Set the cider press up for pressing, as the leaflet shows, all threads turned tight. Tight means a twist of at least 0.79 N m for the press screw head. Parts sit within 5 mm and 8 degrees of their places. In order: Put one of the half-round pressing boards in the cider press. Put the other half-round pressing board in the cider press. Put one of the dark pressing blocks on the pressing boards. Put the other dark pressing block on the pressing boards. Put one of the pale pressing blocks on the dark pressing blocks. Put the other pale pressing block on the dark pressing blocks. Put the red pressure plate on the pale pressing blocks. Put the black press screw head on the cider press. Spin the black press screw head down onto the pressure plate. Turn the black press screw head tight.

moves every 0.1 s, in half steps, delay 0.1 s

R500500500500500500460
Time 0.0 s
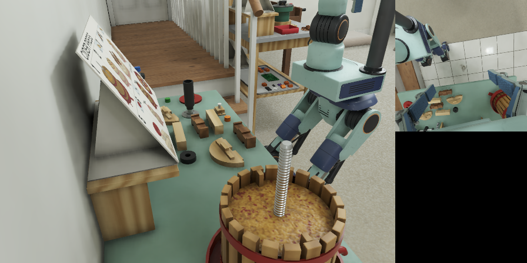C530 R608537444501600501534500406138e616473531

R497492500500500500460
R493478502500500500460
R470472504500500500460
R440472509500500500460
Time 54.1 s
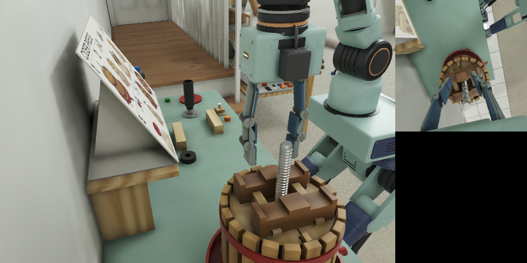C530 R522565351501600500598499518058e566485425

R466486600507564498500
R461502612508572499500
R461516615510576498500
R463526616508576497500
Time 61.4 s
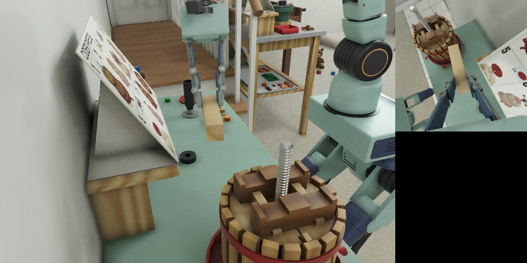C530 R501563395503592460400501495031e581476444

R527472380497492500500
R531486379497488500500
R533496383497484500500
R531506394500482500500
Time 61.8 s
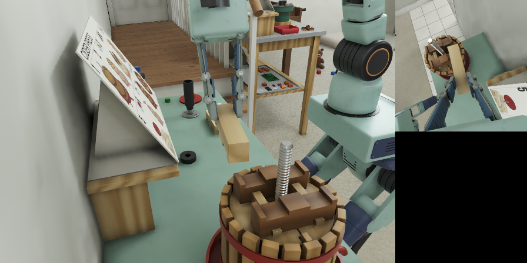C530 R507558369506592461401501489031e580477439

R528510410498484499500
R522510426497488500500
R516508448497492500500
R512506468497494500500
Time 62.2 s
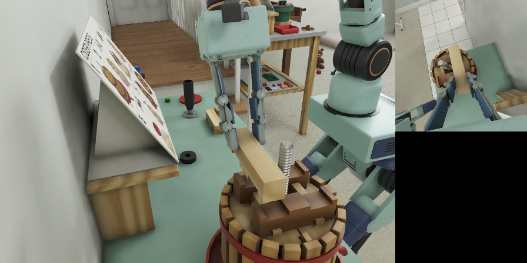C530 R513560350511592462403502478031e574480431

R504504483
hold
R500500500500500500500
hold
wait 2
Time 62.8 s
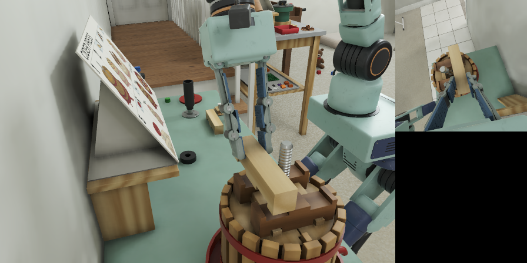C530 R514561347511591461403502476031e572481430

R503508500
R504518501499500502500
R503524500
R502520501
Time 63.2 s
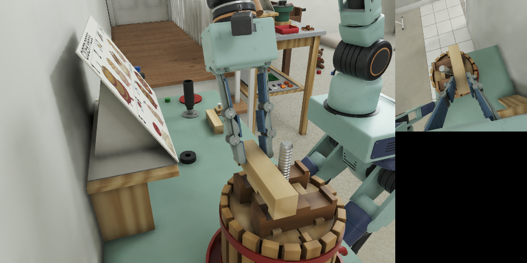C530 R514564347511591461403501476031e573481430

R500522500
R500520500
R500518500
R500514500
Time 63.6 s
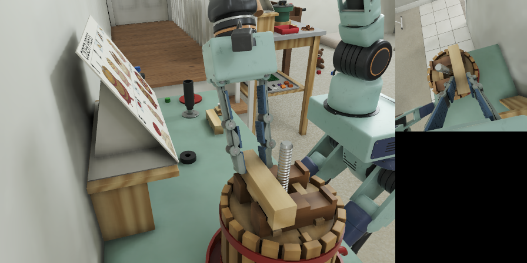C530 R514569347511591461403501476031e572481429

R500508500
hold
hold
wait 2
R500500500500500500527
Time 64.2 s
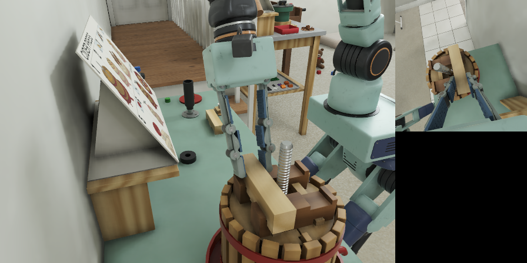C530 R514570347510591461403501476031e572481429

hold
hold
hold
hold
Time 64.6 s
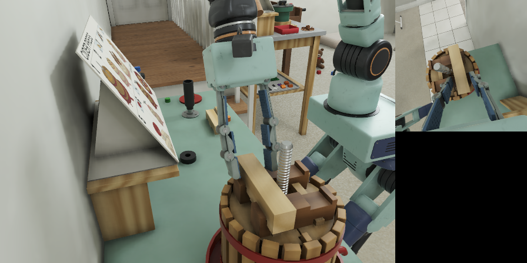C530 R514570347510591461403501476057e572481429

hold
R500492500
R500476500
R499460507
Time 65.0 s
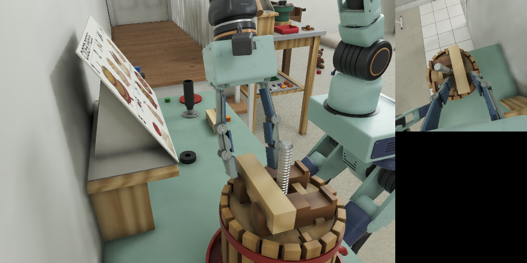C530 R515569347511591461403501476058e572481429

R499450523502500501500
R497456553504500501500
R495472588507502501500
R494494617507502501500
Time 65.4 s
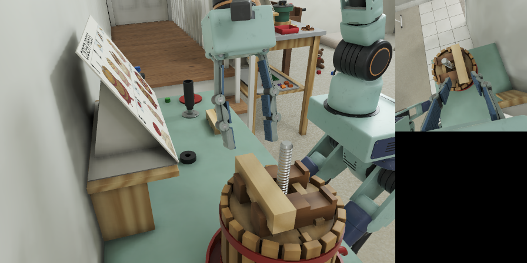C530 R514559355509592462403500476058e576479432

R495514628507500501500
R494528629510500501500
R494540627511500502500
R493548624511500502500
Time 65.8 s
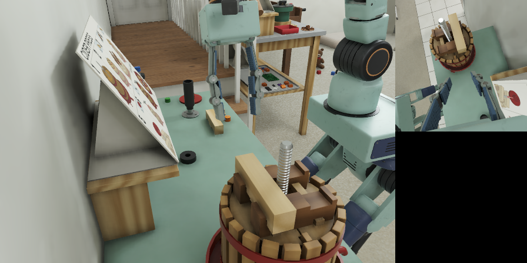C530 R513563383508594467403500477058e584475441

R493554624511500502500
R495554622510500501500
R495552622510500501500
R493550621510500501500
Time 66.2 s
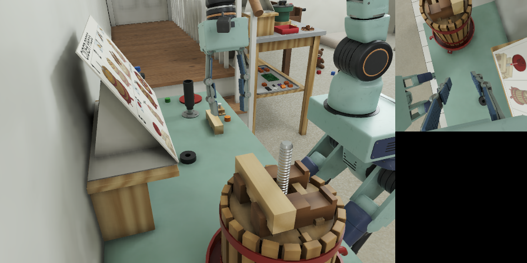C530 R512574410506596473403500477058e587474445

R493548624511502502500
R493546624510502504500
R495546625509500502500
R495548622510500501500
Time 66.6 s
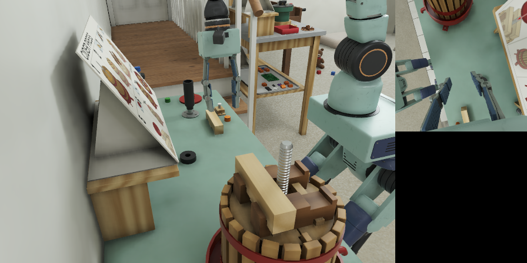C530 R510585437504598479402500478058e585475448

R493550624511502502500
R493550624511502502500
R493550621511502502500e462514528
R493550615513500503500
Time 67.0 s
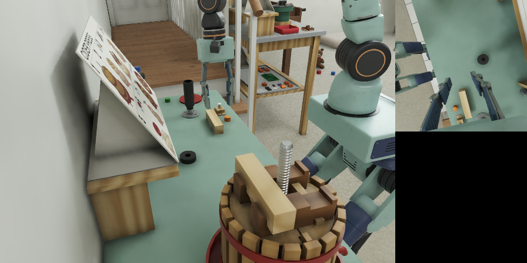C530 R509596464503599486402500479058e578477452

R494548608515500505500
R496544597515500505500
R495536575513500503500
R495526554511500502500
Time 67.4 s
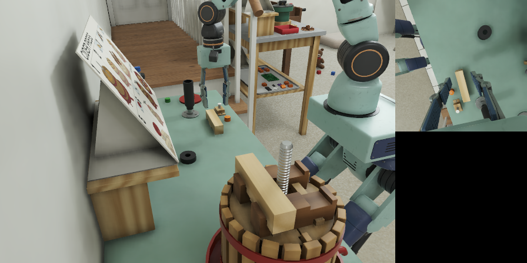C530 R508606487501600495402500479058e569481458

R495518533509500502500
R498510517
R499504507
hold
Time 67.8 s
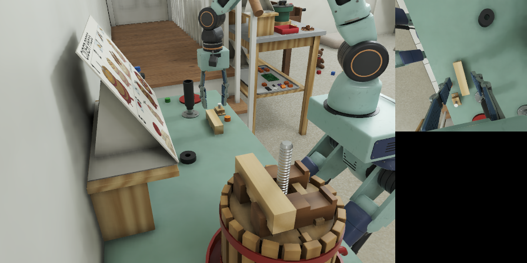C530 R508610493500600499402500479058e566483460

hold
hold
hold
R503514500
R506532500
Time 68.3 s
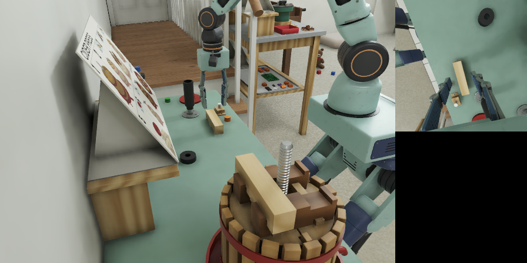C530 R508610494500600500402500479058e566483460

R506548500500502500500
R506558500
R504558501
R502552501
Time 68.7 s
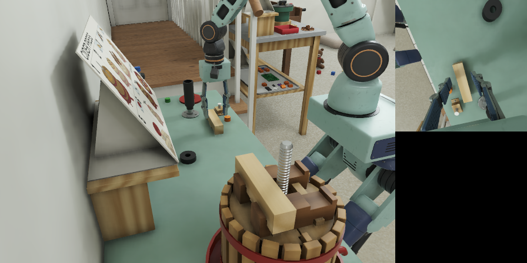C530 R509621494500600500402500480058e560486462

R500540500
R501526498
R501512498
hold
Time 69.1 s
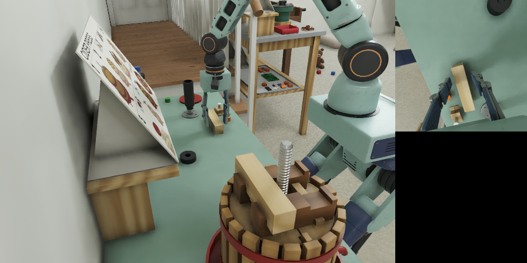C530 R509629494500600500402500480058e555489464

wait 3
R500500500500500500460
R500500500500500500460
R500500500500500500460
R500500500500500500460
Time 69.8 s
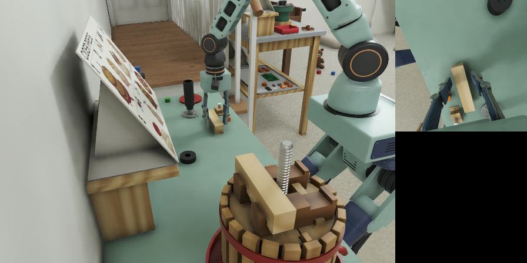C530 R509629494500600500402500480052e555490464

R500500500500500500460
hold
hold
hold
